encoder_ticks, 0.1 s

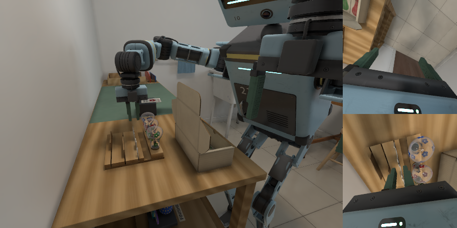R joints 135 32 -111 78 105 -81 -31, 604 -218 116, 0 0 -100, -96 27 0, 19. L joints 127 43 -70 88 -85 115 -133, 541 277 268, 0 0 -100, 0 100 0, 110. Torso joints 367. Base. Camera 809 366 375, -51 -77 -38, -84 55 0
3586,2409,790,2939,3246,1125,1693,19,3497,2539,1255,3049,1081,3361,534,110,367,0,0,2048

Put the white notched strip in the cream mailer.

3576,2405,790,2928,3240,1133,1688,19,3497,2539,1255,3049,1082,3361,534,110,367,0,0,2048
